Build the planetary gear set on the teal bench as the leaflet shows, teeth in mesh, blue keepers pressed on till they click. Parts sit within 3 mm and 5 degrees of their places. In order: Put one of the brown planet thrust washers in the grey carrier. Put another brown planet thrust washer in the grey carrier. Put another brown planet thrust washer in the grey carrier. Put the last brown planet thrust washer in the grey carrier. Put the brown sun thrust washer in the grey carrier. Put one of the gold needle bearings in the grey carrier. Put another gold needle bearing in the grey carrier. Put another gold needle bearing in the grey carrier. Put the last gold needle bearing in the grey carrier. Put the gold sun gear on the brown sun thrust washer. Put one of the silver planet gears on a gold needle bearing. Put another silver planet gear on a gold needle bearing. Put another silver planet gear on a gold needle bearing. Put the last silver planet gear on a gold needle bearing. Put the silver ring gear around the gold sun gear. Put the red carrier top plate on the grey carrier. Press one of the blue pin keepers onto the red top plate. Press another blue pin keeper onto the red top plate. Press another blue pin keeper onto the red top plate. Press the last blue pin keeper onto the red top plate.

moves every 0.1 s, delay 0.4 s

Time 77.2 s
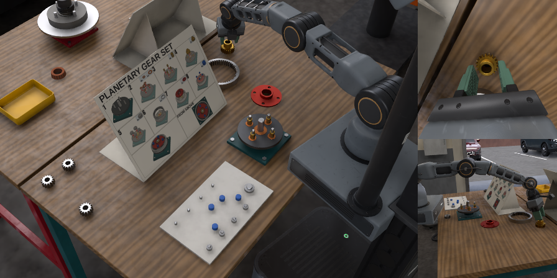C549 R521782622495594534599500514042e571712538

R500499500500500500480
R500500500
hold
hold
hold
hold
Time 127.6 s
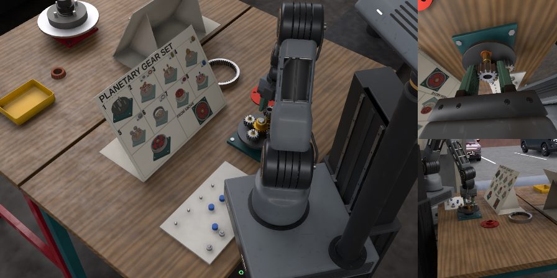C549 R551771515485597480578500438038e553658472

R500510499500500500506
R500503500
hold
hold
hold
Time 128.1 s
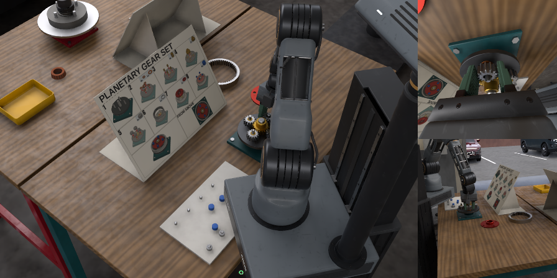C549 R551779515485597480578500438038e553662477

hold
hold
R500486500
R500473500
R500469500
R500473500
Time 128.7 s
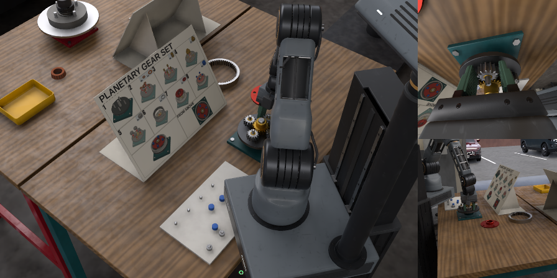C549 R551780515485597481578500438044e553662477

R500483501
hold
R500500500
hold
hold
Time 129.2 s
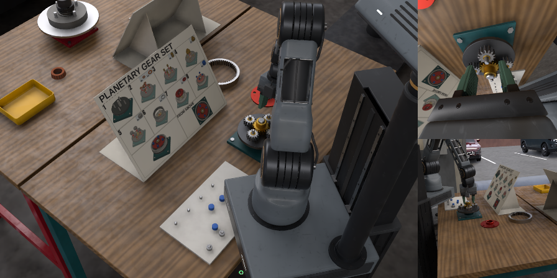C549 R551767515485597481578500438044e552656470

B495500506
B486500517
B475499533
R501500500 B466498548
B458497560
B450496567
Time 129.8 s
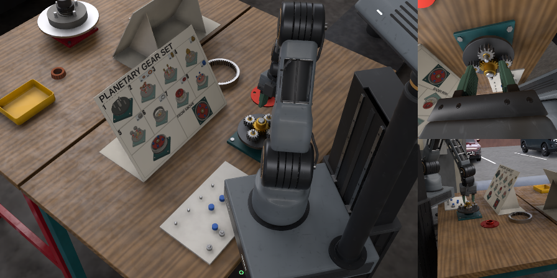C549 R551766515485597481578500438044e553655469

R500500500 B444495574
R500500501500499500500 B440495578
B437494579
B436494579
B437494578
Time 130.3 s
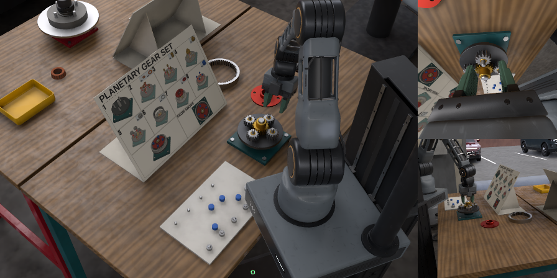C549 R555766517488597479587500451044e565655472

B440495573
B444495566
B450496559
B457497550
B466497538
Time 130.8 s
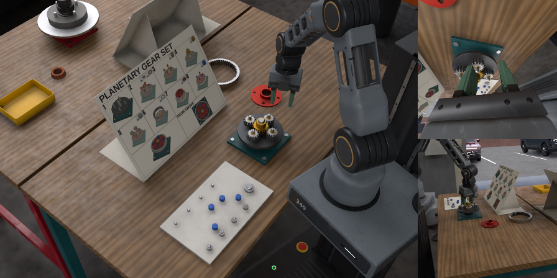C549 R561766522495597476598500480044e583655482

R500500499 B476498528
B486498514
R500500500500501500500 B495499501
B500499491
B501499481
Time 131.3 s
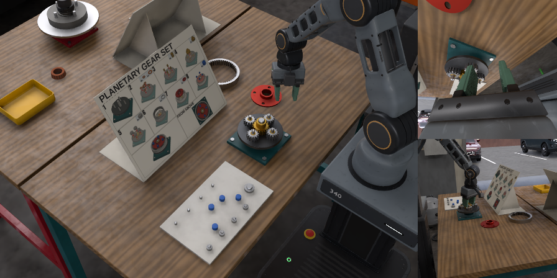C549 R564766528501597476600500501044e594655493

B500499470
B500499458
B500499446
B501499437
B500499431
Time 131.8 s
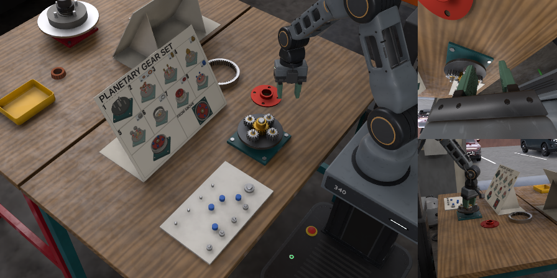C549 R567766531500597475600500500044e597655496

R501500500 B500499426
B500499422
B500499421
B499499422
B499498425
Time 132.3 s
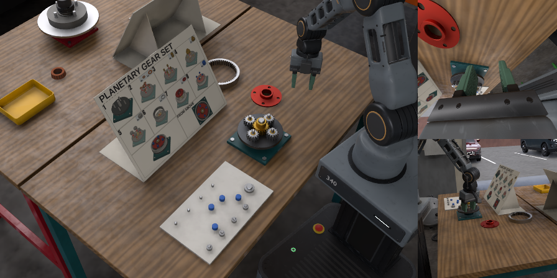C549 R580766542495597476598500480044e603655502

B499498429
B499498436
B499498445
B499498455
R499500500 B499498466
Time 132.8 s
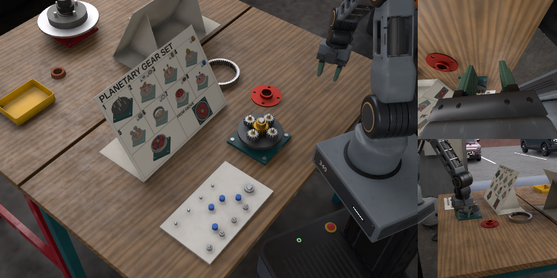C549 R604767554488597478588500452044e613655509

B499498477
B500498489
R499500500
hold
hold
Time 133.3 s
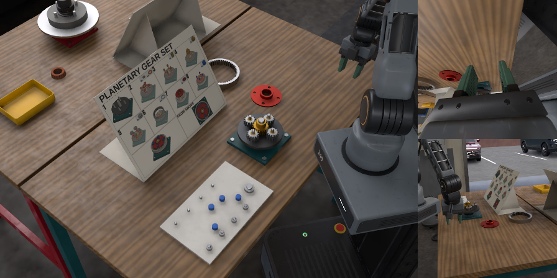C549 R620766557484597481577500436044e621655512

hold
hold
R488501503500504499536 B500500500
R475503507501508499500
R462504511502511498500
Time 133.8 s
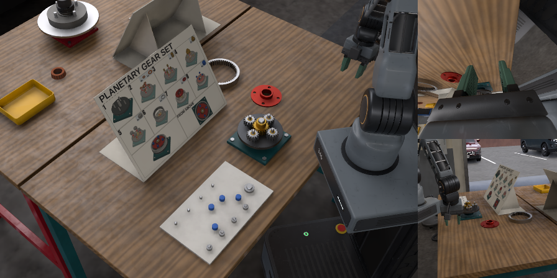C549 R622767558484597481576500435044e622655512

R453505513502514497500
R449506514502515497500
R449506514502516497500
R449505515502516498500
R449505514502516498500
